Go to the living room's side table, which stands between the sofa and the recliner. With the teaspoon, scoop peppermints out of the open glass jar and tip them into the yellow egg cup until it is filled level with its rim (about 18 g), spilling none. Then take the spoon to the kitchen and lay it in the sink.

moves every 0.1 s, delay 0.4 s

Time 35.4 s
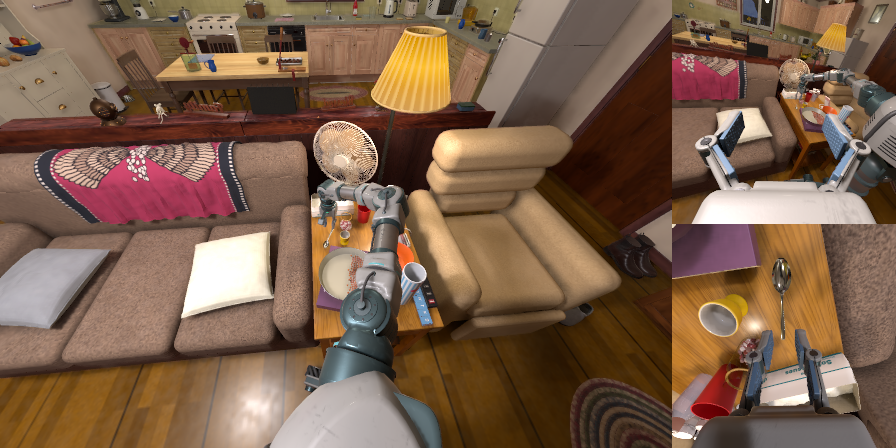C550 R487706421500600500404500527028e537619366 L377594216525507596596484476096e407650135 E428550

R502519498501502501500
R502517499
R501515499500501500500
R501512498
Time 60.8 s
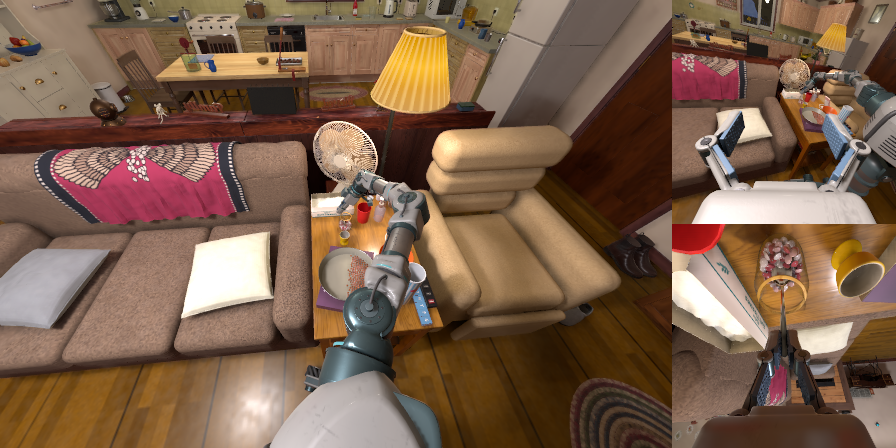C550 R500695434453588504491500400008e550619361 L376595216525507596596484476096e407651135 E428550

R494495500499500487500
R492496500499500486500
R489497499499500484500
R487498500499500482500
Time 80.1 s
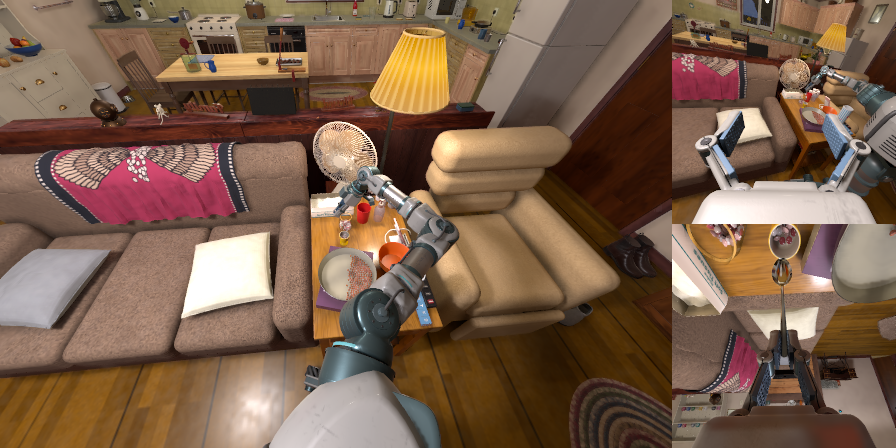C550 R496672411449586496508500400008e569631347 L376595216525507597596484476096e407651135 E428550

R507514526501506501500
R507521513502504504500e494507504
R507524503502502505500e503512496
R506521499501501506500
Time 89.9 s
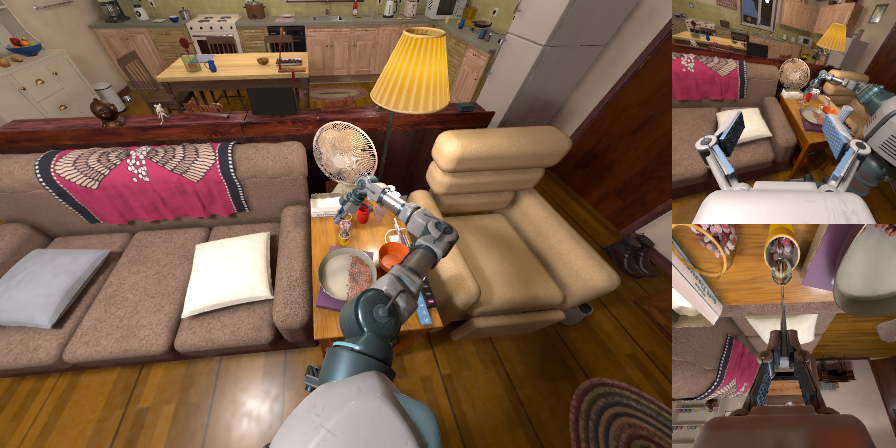C550 R497683409446584495510500400008e570634345 L376595216525507596596484476096e407651135 E428550

hold
hold
R500498498
R498493498500500498500
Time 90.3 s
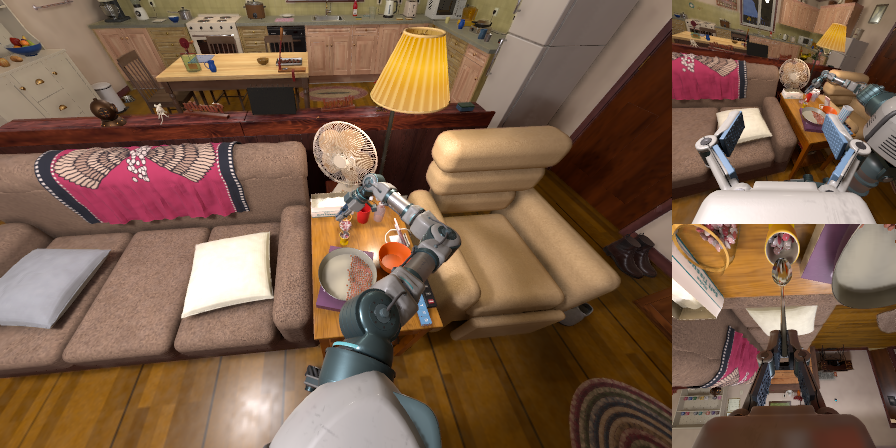C550 R499680409441581495509500400008e572636343 L376595216525507596596484476096e407651135 E428550

R496486499501500496500
R493478503501500493500
R492475508501502492500
R495480519501504493500
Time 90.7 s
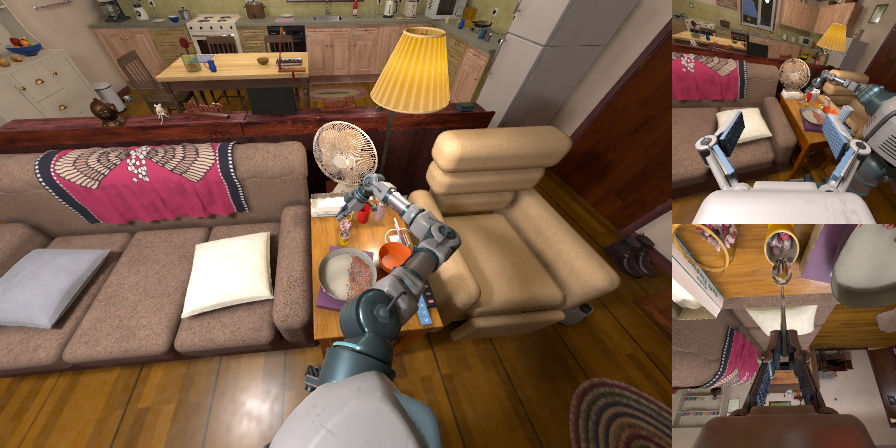C550 R499679409442581494509500400008e572636343 L376595216525507596596484476096e407651135 E428550

R500487531500507495500e478490520
R504494540500509497500e475493520
R506500544501509499500e473494520
R507508536501508500500
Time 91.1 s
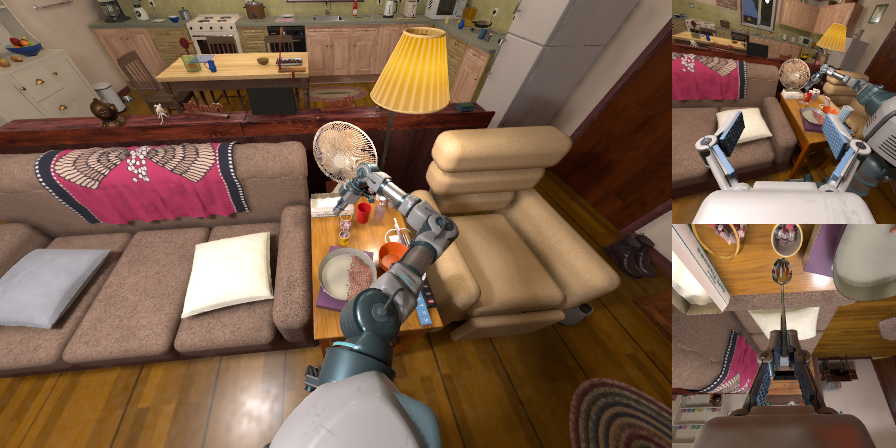C550 R495671412450586497507500400008e569630348 L376595216525507597596484476096e407651135 E428550

R507515525501506501500
R507521512502503504500
R507524503502501506500
R506521499501501506500
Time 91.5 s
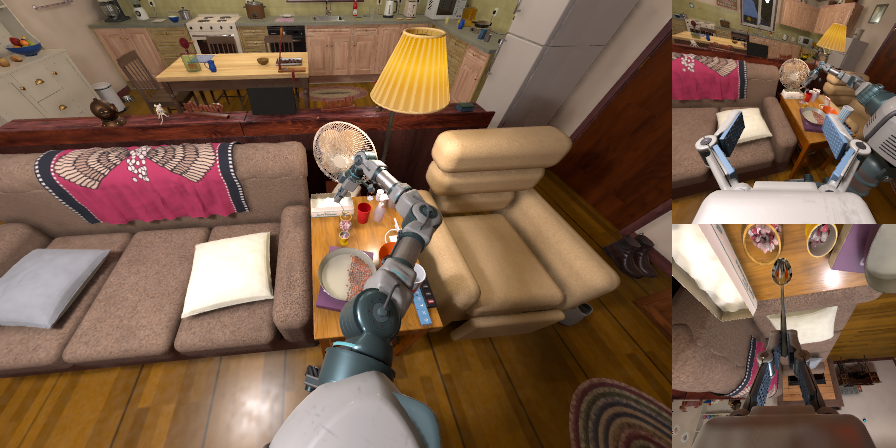C550 R497670429453588501496499400008e559626356 L376595216525507597596484476096e407651135 E428550

R505514499501501504500
R503507498501500502500
R501502498
hold
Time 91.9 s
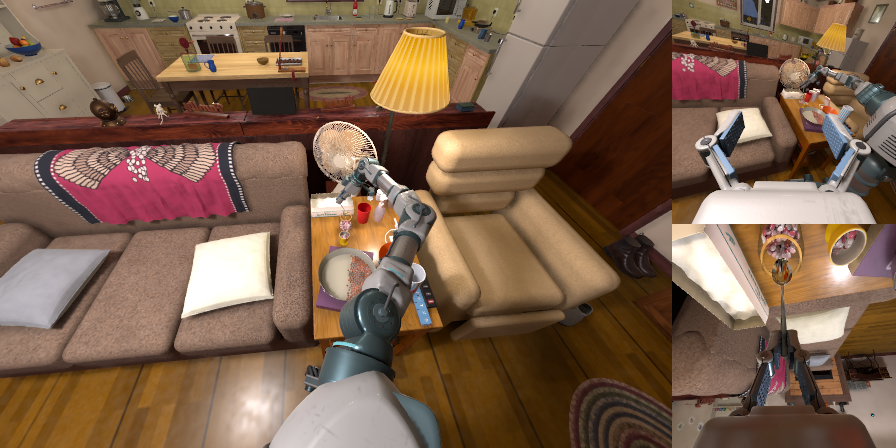C550 R499680434448585504492500400008e556627357 L376595216525507596596484476096e407651135 E428550

hold
hold
R502501498500500504500e500506499
R503505498501500507500e502512497
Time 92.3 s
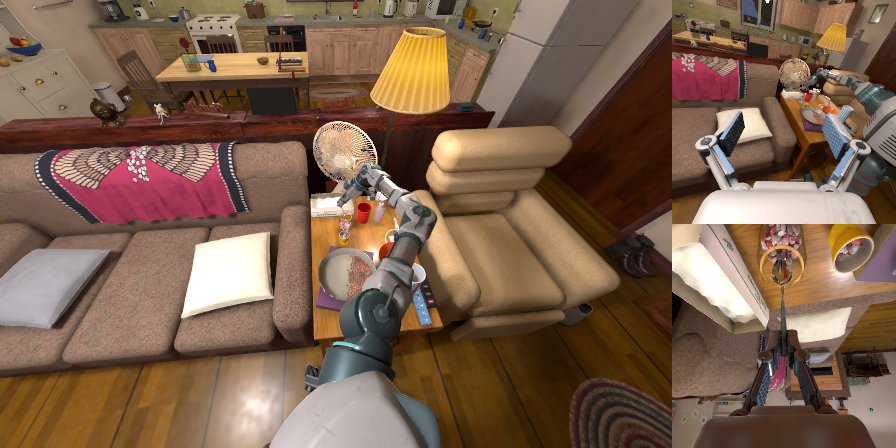C550 R500684434445584505491500400008e557629356 L376595216525507596596484476096e407651135 E428550

R506510499501500511500
R507513498501500514500
R505515498501500512500
R502514499501500508500
R499511499500500501500
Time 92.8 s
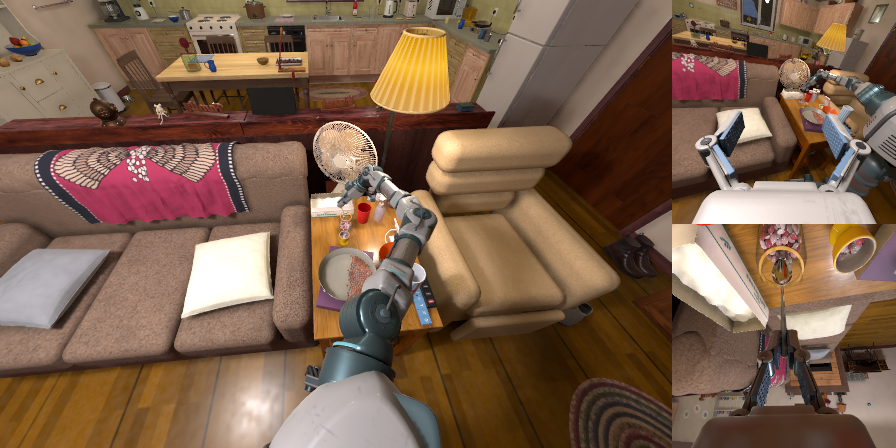C550 R501685434441581505491500400008e558631356 L376595216525507596596484476096e407651135 E428550

R498509499500500495500
R497506498499500489500
R497505498499500485500
R497504499499500482500
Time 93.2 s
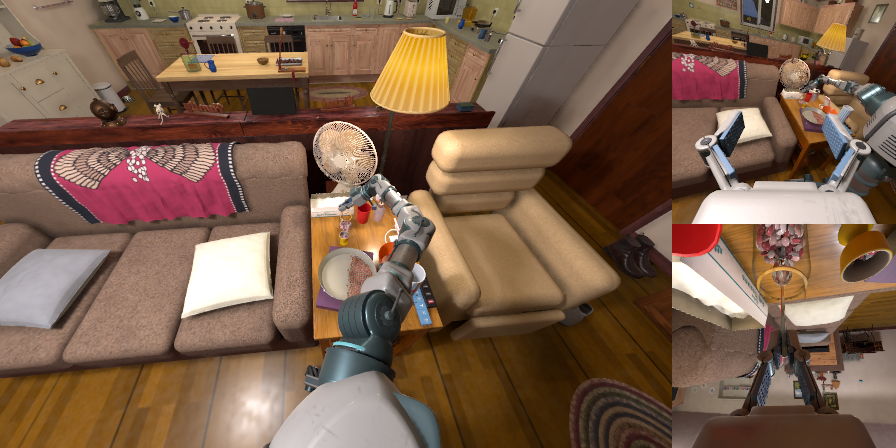C550 R502692434428570506492500400008e557638354 L376595216525507596596484476096e407651135 E428550

R498503499499500481500e487484511
R499502499499501483500
R500501499499500485500
R500497499499500486500
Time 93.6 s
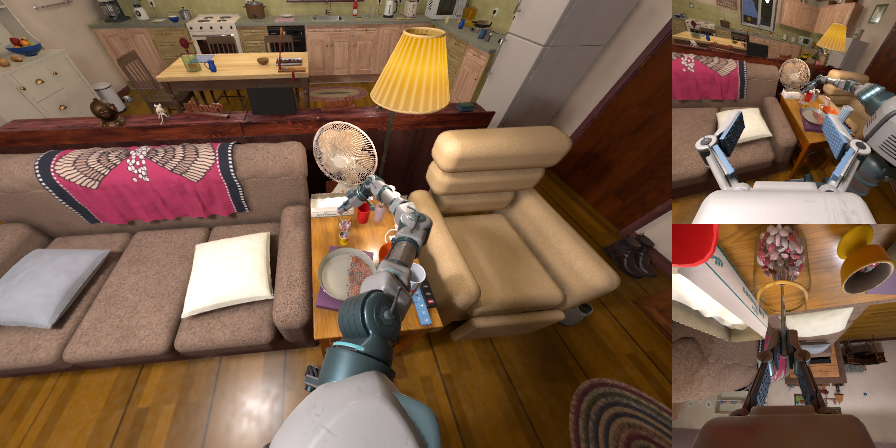C550 R501696434439579505492500400008e555634356 L376595216525507596596484476096e407651135 E428550

R497494499499500486500
R492491500499500486500
R489490500499500486500
R487491500499500485500
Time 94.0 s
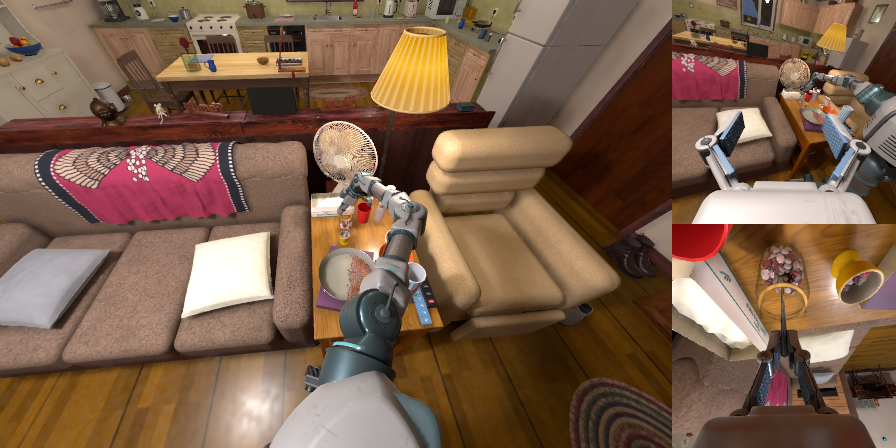C550 R500697434460592504491500400008e551628360 L376595216525507596596484476096e407651135 E428550

R486493500499500484500
R485496500499500483500
R486498500499500482500
R486499500499500484500
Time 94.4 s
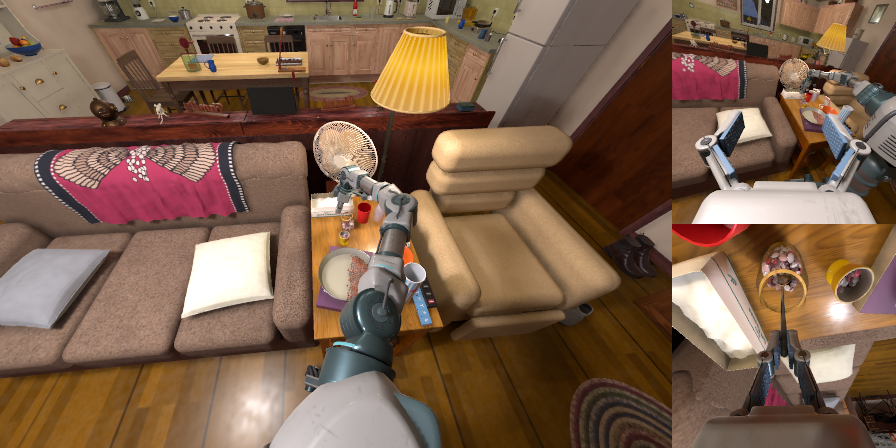C550 R497695435480598502491500400008e543623364 L376595216525507596596484476096e407651135 E428550

R488498500499500488500
R490496499499500491500
R492493499500499494500
R494491499
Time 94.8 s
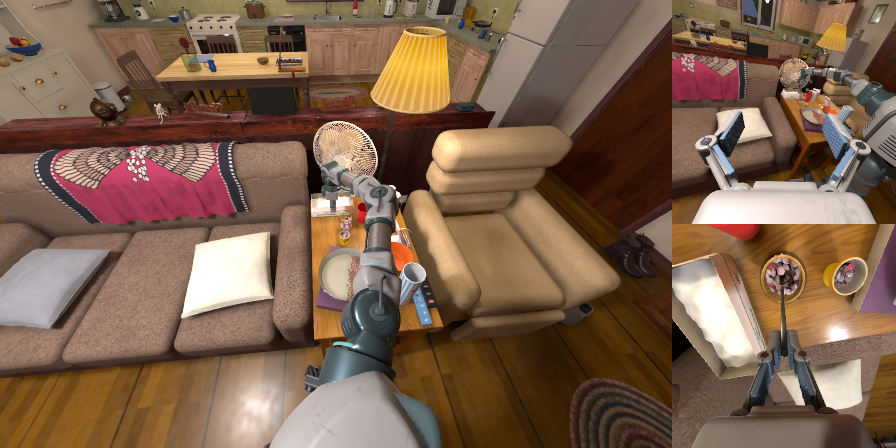C550 R491694435506600500491500400008e528619368 L376595216525507597596484476096e407651135 E428550

R496490499500500498500
R496489499
R495490498500499498500
R495493497500498496500
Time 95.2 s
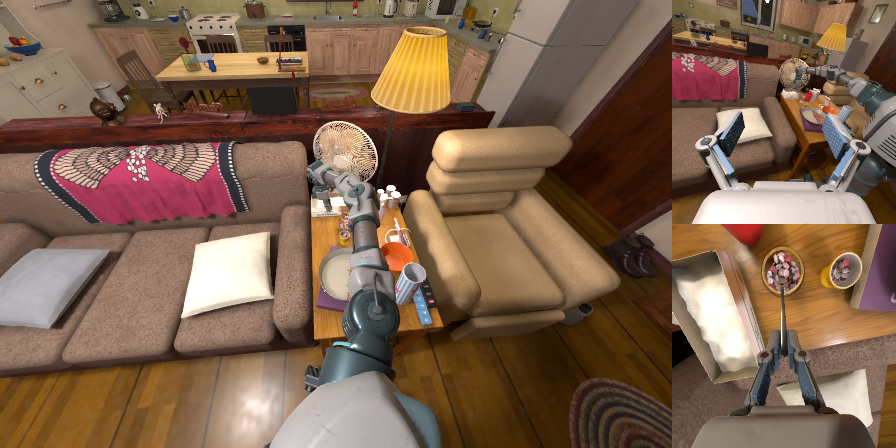C550 R486693436520598498491500400008e515618370 L377595216525507596596484476096e408651135 E428550

R494496495500496493500
R494501493500494490500
R494505492500492486500
R495507491500492484500
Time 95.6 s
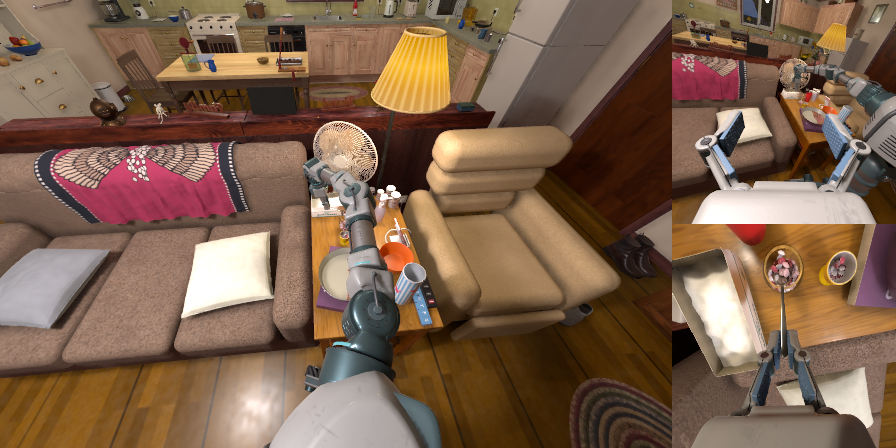C550 R484690436522597498492500400008e512617370 L377595216525507596596484476096e408651135 E428550

R496508490501491484500e477513497
R498509489502491484500
R501511489502491484500
R501511489502491484500
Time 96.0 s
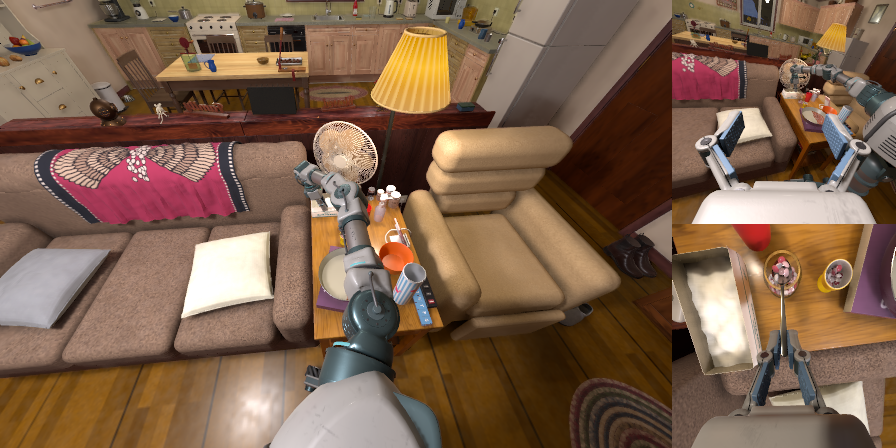C550 R481691434537593500500500400008e504618369 L377595216525507596596484476096e408651135 E428550

R501511489502492484500e484516494
R503512490503492485500e486516495
R505512491503492486500
R504509493503493489500
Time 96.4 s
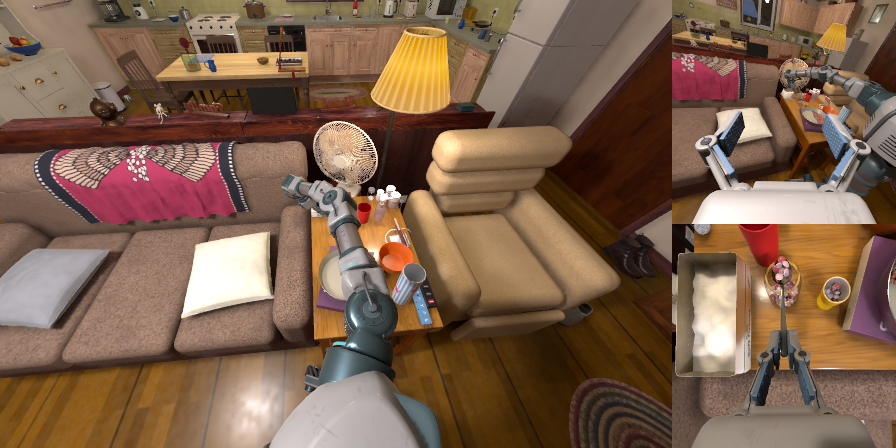C550 R480696430558581509514501401008e497622368 L377595216525507596596484476096e408651135 E428550

R503505495502496492500
R502501497501498496500
R501498498
hold
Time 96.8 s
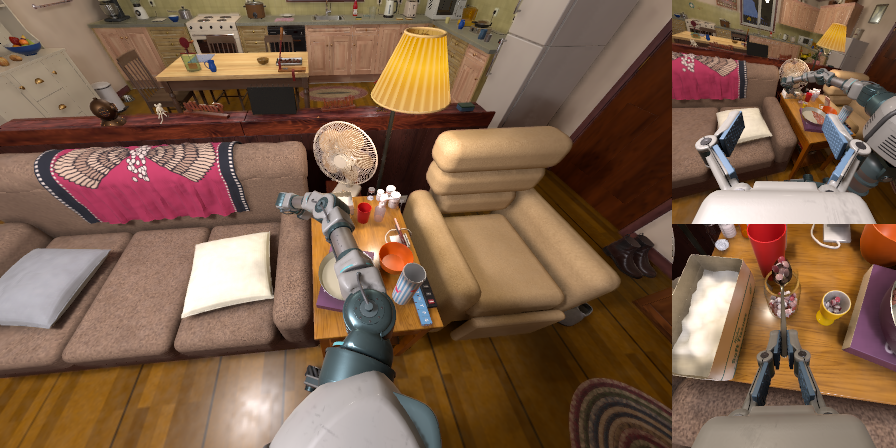C550 R481702426573565520526500403008e492628366 L377595216525507596596484476096e408651135 E428550

hold
hold
hold
R500498494
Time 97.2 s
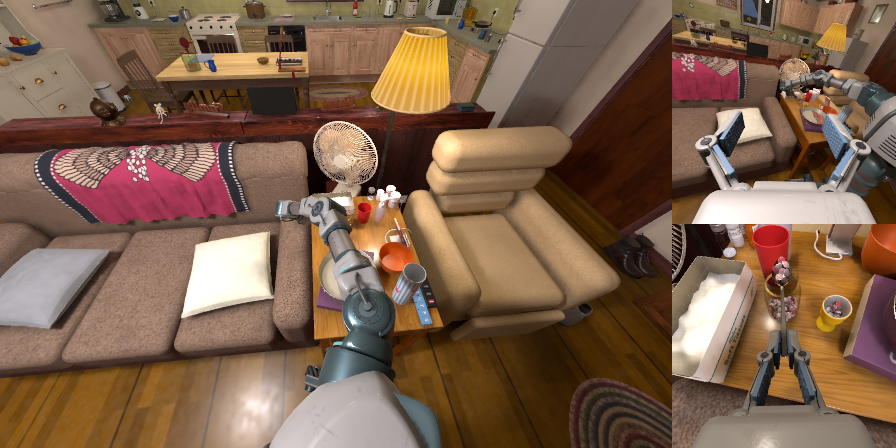C550 R481704426577559524530500405008e490630366 L377595216525507596596484476096e408651135 E428550

R500497488500500501500
R500496480499500502500
R500495473499500503500
R499495469499500503500
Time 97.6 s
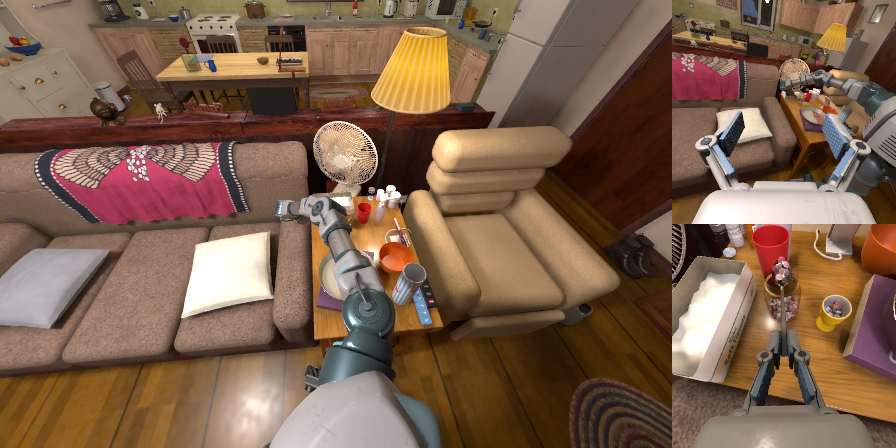C550 R481704426577560524530500405008e490629366 L377595216525507596596484476096e408651135 E428550

R499495468499501503500
R498496468499501503500
R498496470498501504500
R498497478497502508500
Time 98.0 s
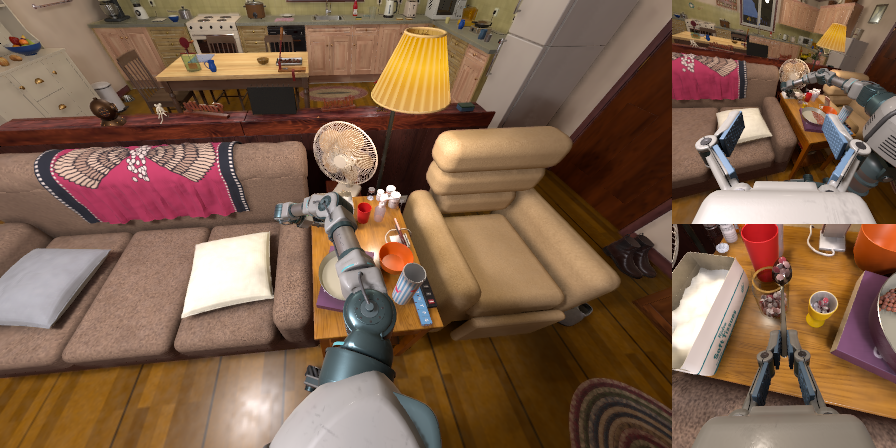C550 R481704418575562524531500405008e496626368 L377595216525507596596484476096e408651135 E428550

R498498486497502511500
R499499493496502514500
R500498498495503516500
R501495501495503517500
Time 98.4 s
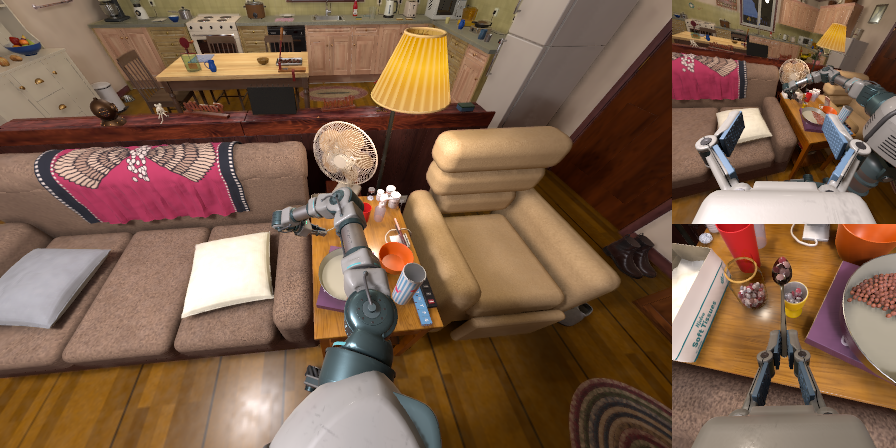C550 R479703405571566523531500405008e504623369 L377595216525507596596484476096e408651135 E428550

R502493502495503517500
R503490502495503518500
R504488503496503518500
R505486503496503517500
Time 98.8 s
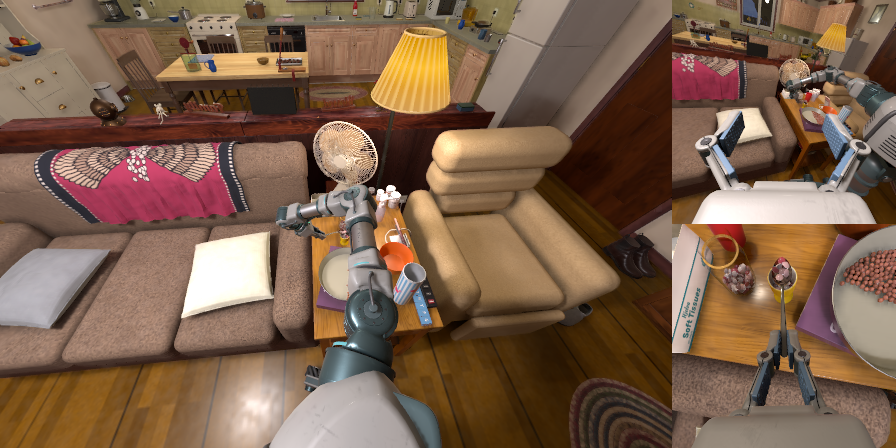C550 R479703402557580517527500404008e515621370 L377595216525507596596484476096e408651135 E428550

R507486503496503517500
R509486503496503517500
R510486503497503518500
R511486503497503518500
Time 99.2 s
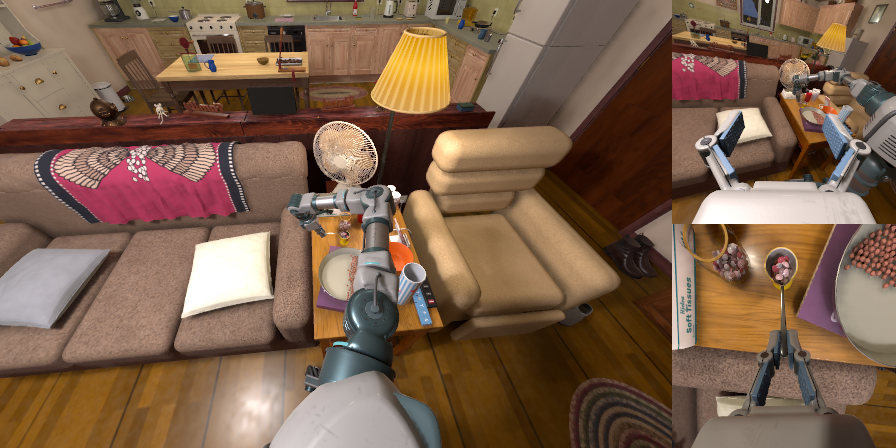C550 R479699403534594509523501403008e530620368 L377595216525507596596484476096e408651135 E428550

R511486503497503518500e530509485
R512486503497503518500e529511484
R513487503497503517500e525513484
R514488502497503517500
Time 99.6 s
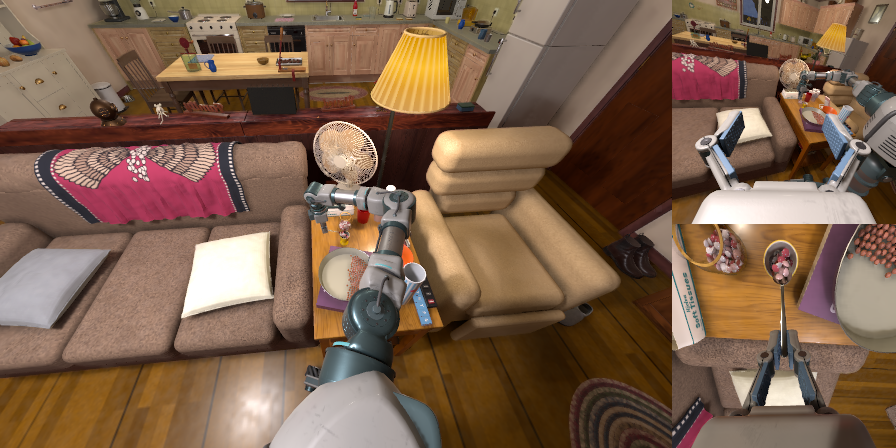C550 R483694405508600502519501402008e545621363 L377595216525507596596484476096e407651135 E428550

R514489502498502518500
R516489502498502518500
R516489502498502518500
R515490501498502516500
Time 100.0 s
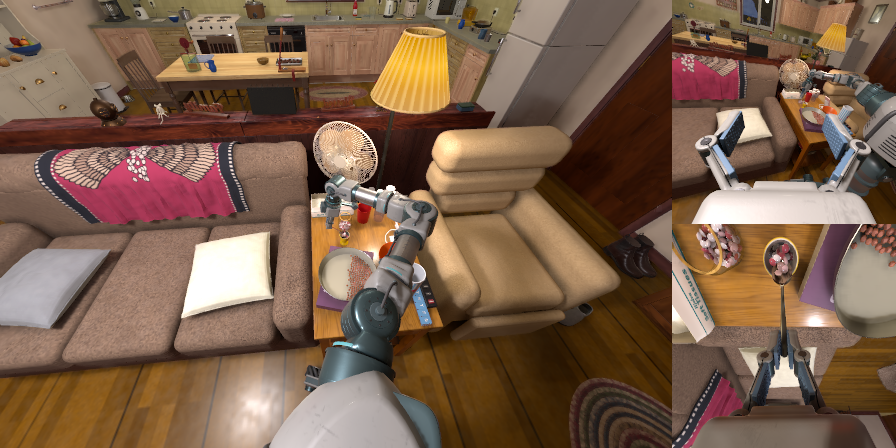C550 R488689407482598498514500401008e558626356 L376595216525507596596484476096e407651135 E428550

R513489501498502514500
R511489501499501510500
R507489500499500506500
R504492499499500503500
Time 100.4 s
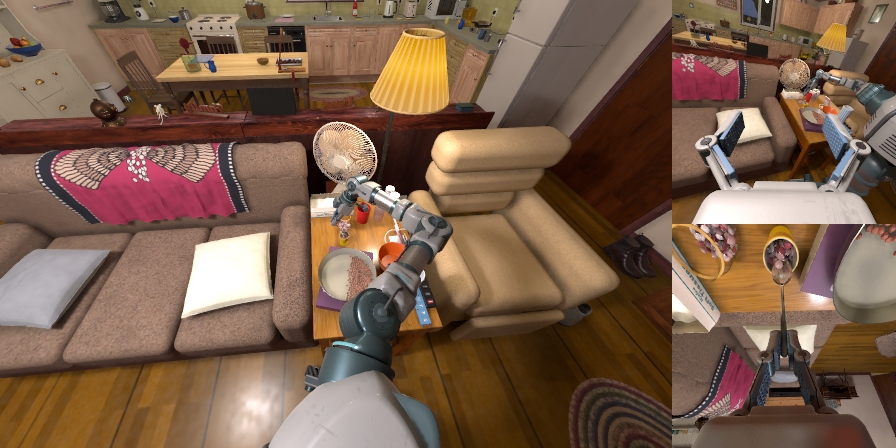C550 R494686408456590496511500401008e568632348 L376596216525507596596484476096e407651135 E428550

R502494499500500502500
hold
R501497499
hold
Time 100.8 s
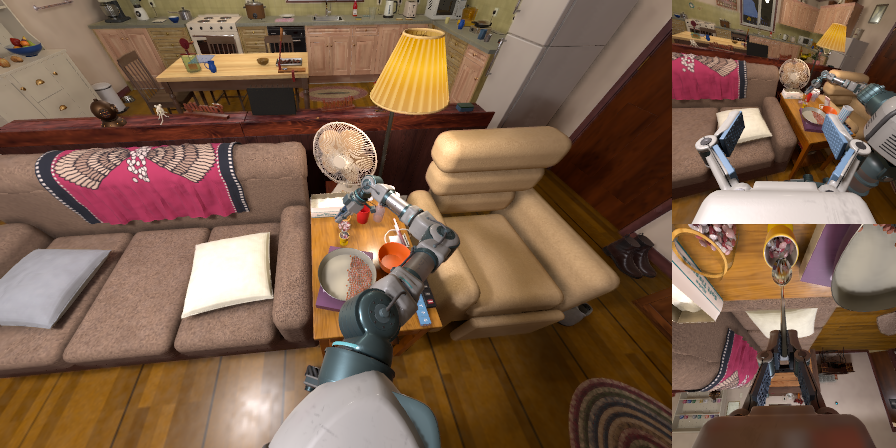C550 R498682409442581495509500400008e571636343 L376596216525507596596484476096e407651135 E428550

hold
hold
hold
hold
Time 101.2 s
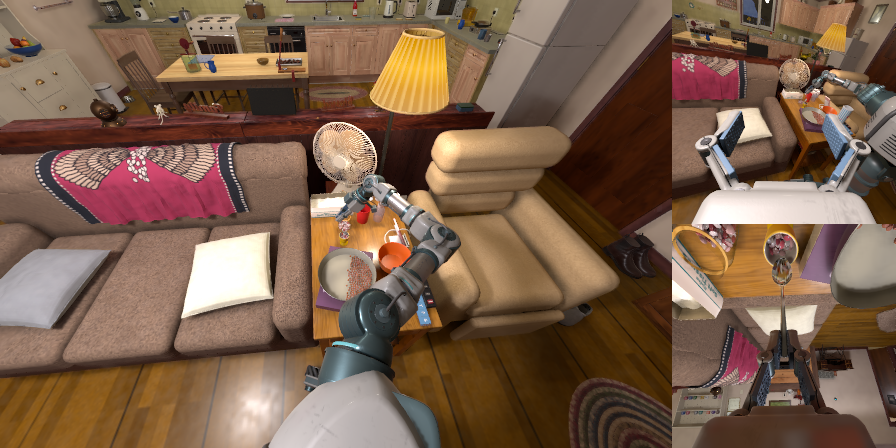C550 R499681409441580495509500400008e572636343 L376596216525507596596484476096e407651135 E428550

hold
hold
R498492498500500498500e498500502
R495485499500500496500
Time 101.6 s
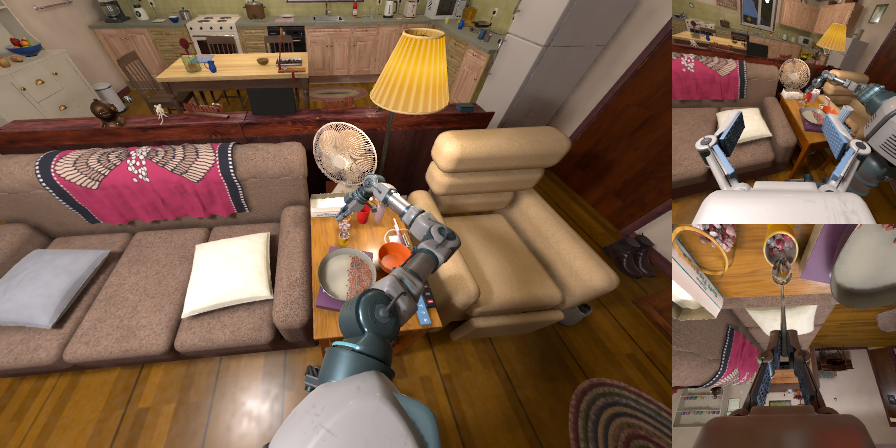C550 R499681409441580495509500400008e572636343 L376596216525507596596484476096e407651135 E428550

R492478503501500493500
R491475508501501491500
R494479520501504493500
R499487532501507495500e478491520
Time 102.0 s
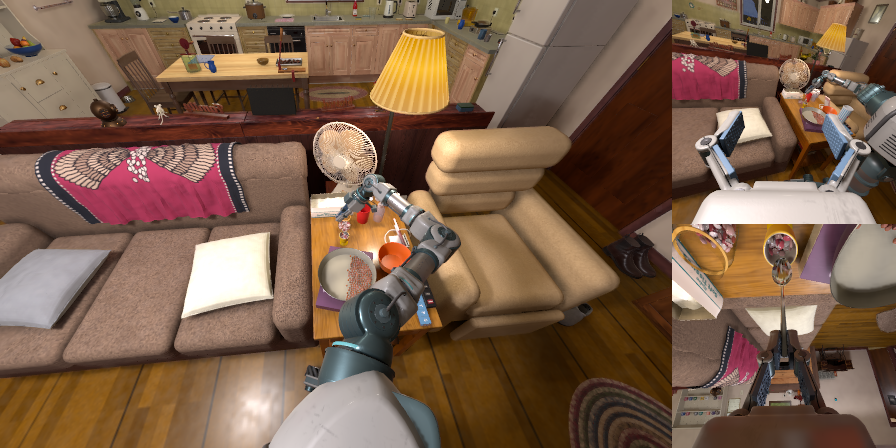C550 R498679409442581495509500400008e571636343 L376595216525507596596484476096e407651135 E428550

R503494541500509497500
R505500544501509499500
R507508537501508500500
R507515526501506502500
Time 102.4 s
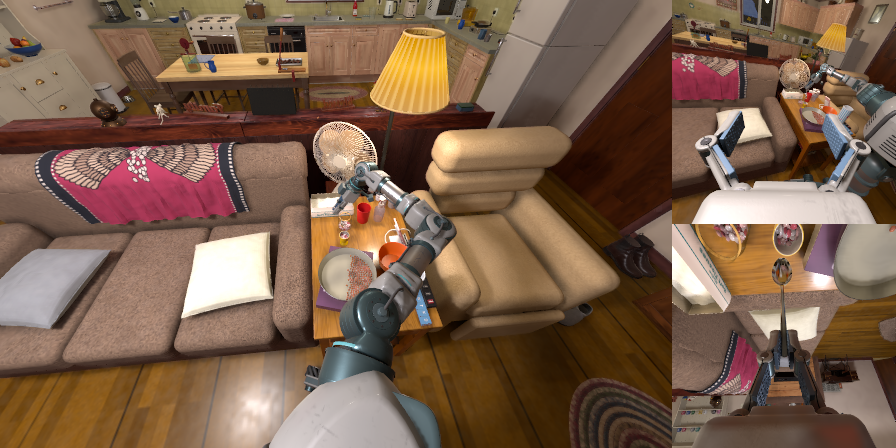C550 R495670414451587497506500400008e567629350 L376595216525507597596484476096e407651135 E428550

R507521512502504504500
R507524504502502505500e501511498
R506521499501500506500
R504515498501500505500
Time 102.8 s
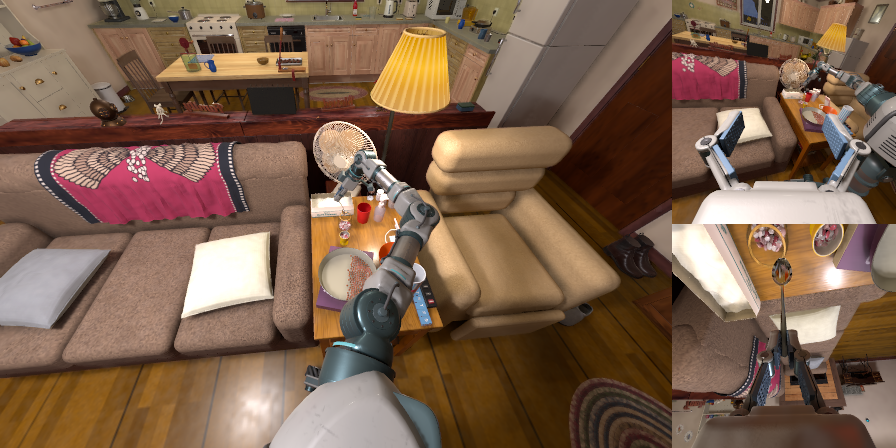C550 R497671431453588502494499400008e556626357 L376595216525507597596484476096e407651135 E428550

R503508498
R501502498500500501500
hold
R501498499
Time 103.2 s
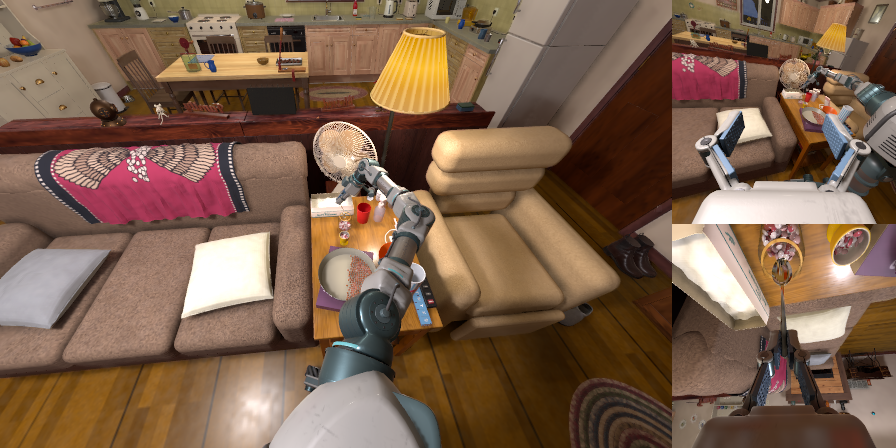C550 R499681435447584504491500400008e555629357 L376595216525507596596484476096e407651135 E428550

hold
hold
R502501498501500503500
R504505498501500508500
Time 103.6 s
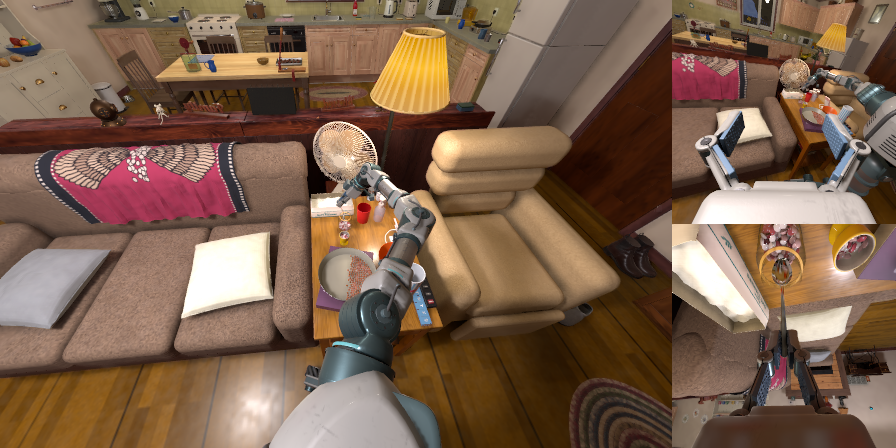C550 R500684435445583505491500400008e556630357 L376595216525507596596484476096e407651135 E428550

R506510498501500512500
R506513499501500514500
R504515499501500512500
R501515499501500507500
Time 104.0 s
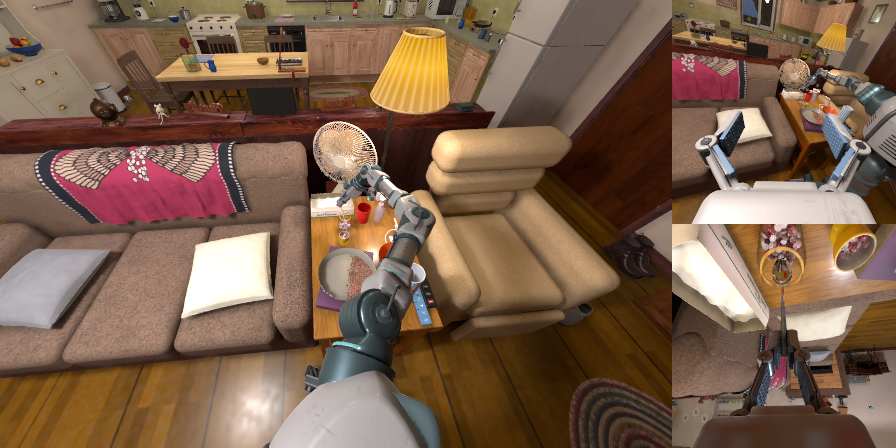C550 R500685435443582505491500400008e557631356 L376595216525507596596484476096e407651135 E428550

R499511499501500499500
R498508499500500492500
R497506498499500486500
R496504499499501483500e492484509
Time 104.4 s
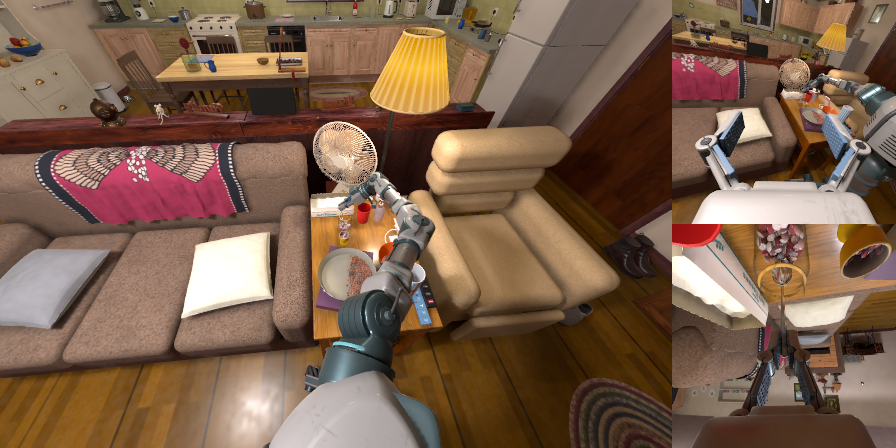C550 R502691435429570506491500400008e557637354 L376595216525507596596484476096e407651135 E428550

R497503499498500481500e488483509
R499503499498500481500
R499501499499500483500
R499499498499500485500
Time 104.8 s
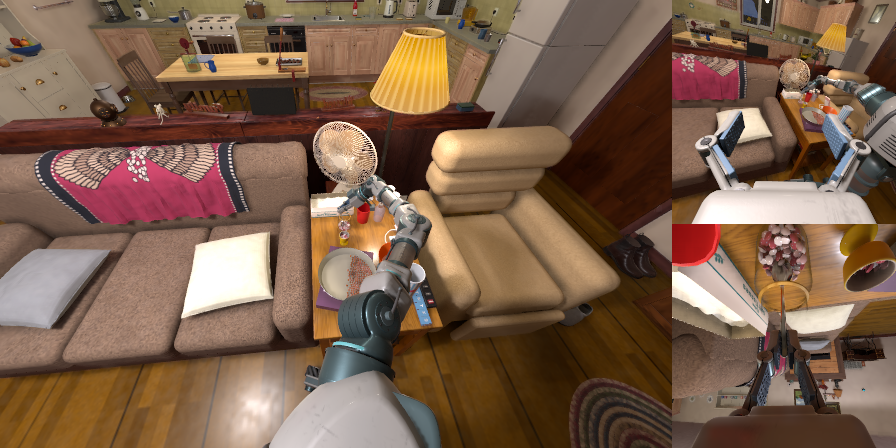C550 R501696435436577506491500400008e555636356 L376595216525507596596484476096e407651135 E428550

R497495498499500486500
R494491500499500486500
R489490500499500486500
R485489499499500485500
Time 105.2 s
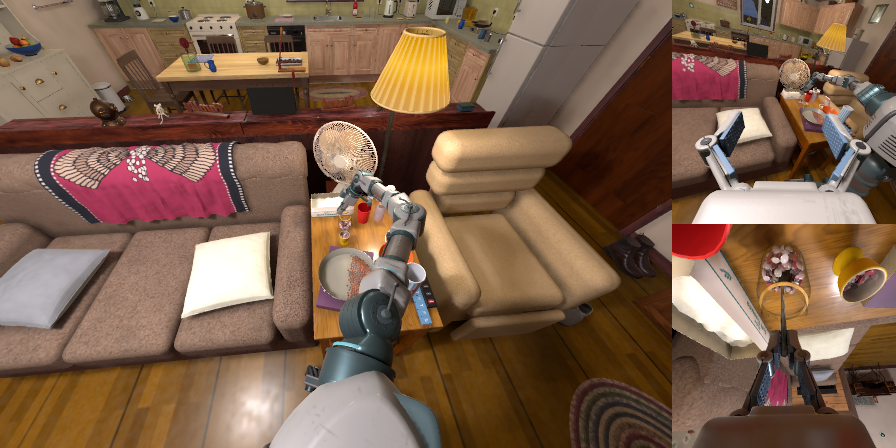C550 R500697435459591504491500400008e551628360 L376595216525507596596484476096e407651135 E428550

R485492500499500483500
R485495500498500482500
R485498500498500482500
R486499500499500484500
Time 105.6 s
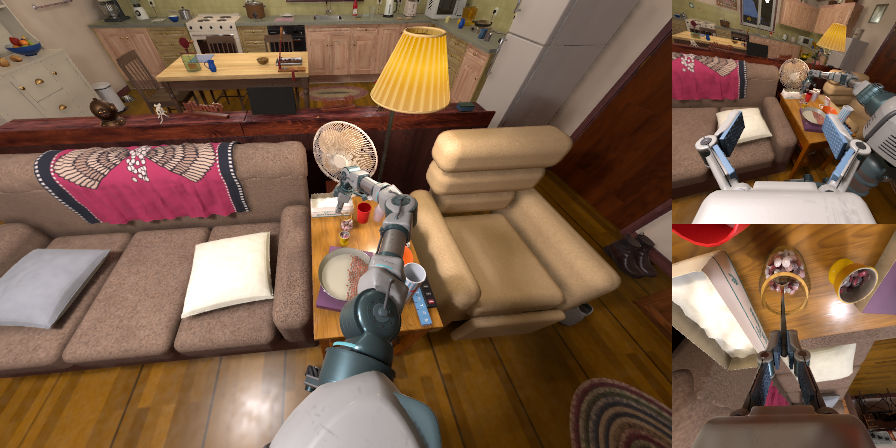C550 R497695435479598502491500400008e543624364 L376595216525507596596484476096e407651135 E428550

R488498500500500487500
R490495500500499491500
R492492499500499495500
R494491499500500497500
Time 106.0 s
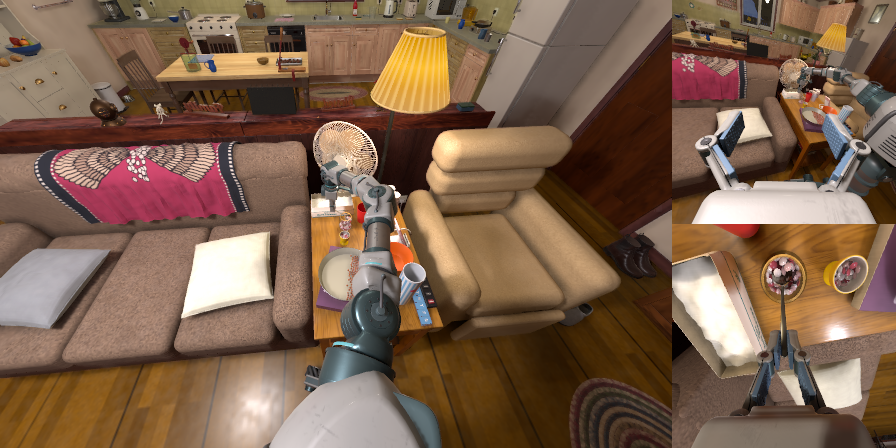C550 R490694436505600499491500400008e526619369 L376595216525507597596484476096e407651135 E428550

R495489499
R495489498500499499500
R494491497500498498500
R494494496500498495500
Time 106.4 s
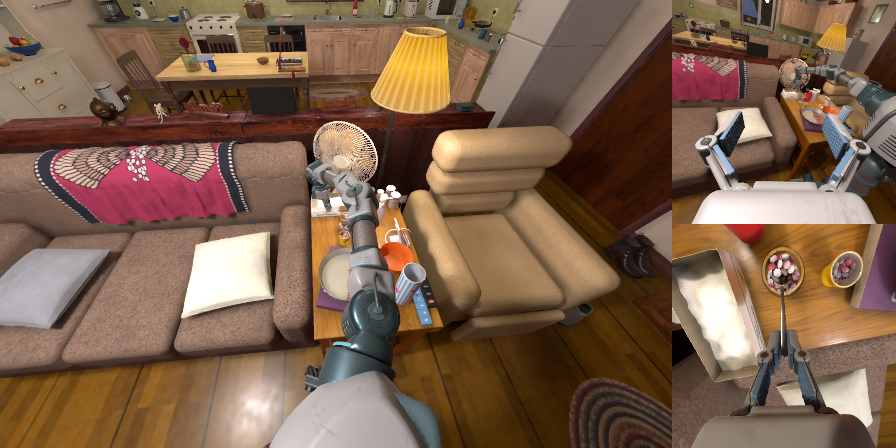C550 R486693436520598498491500400008e514618370 L377595216525507596596484476096e408651135 E428550

R494498495500496491500
R494503493500493487500e475510498
R494507490500491484500
R496509489500491483500
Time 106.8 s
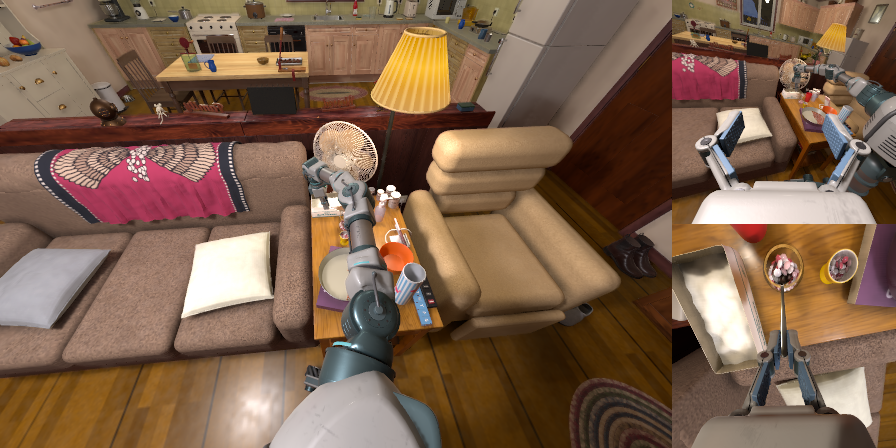C550 R483690436522597498493500400008e511617370 L377595216525507596596484476096e407651135 E428550

R497509489501491484500
R499510489502491484500
R500512489503491483500e482515495
R502512489503491483500
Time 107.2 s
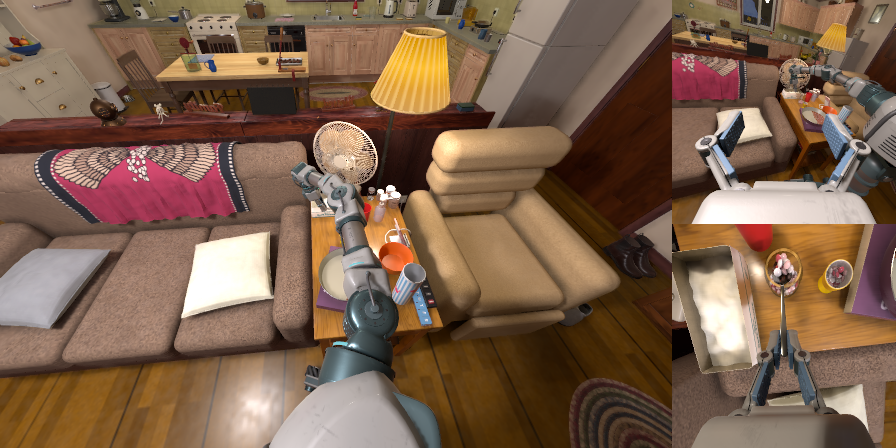C550 R480692434540592501502500400008e502620369 L376595216525507596596484476096e408651135 E428550

R503513489503491484500
R504512490503491485500
R504509492503493488500
R503506494502495492500e491513497
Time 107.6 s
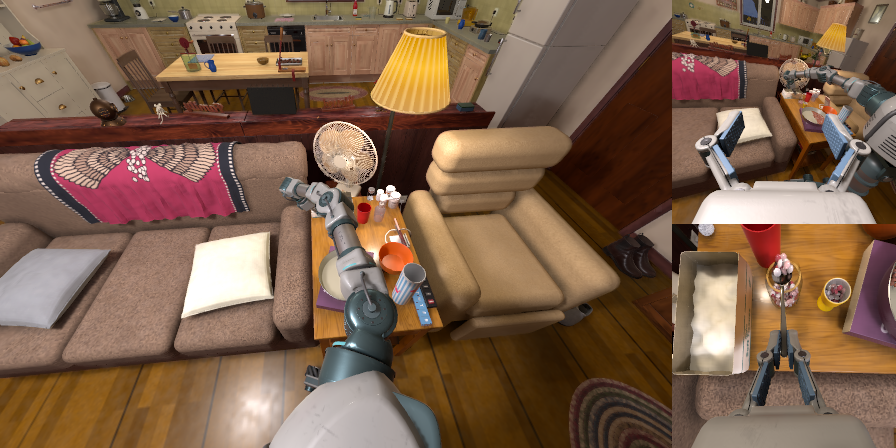C550 R479697430561579510516501401008e494624368 L377595216525507596596484476096e408651135 E428550

R502502497501498496500e496510497
hold
hold
hold
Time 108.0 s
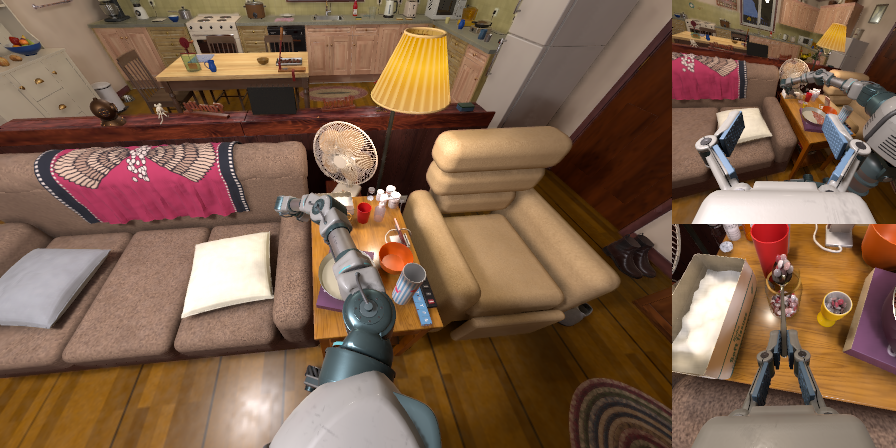C550 R480703426574563522528500404008e490628366 L377595216525507596596484476096e408651135 E428550

R501497498
hold
R501497496
R501498492
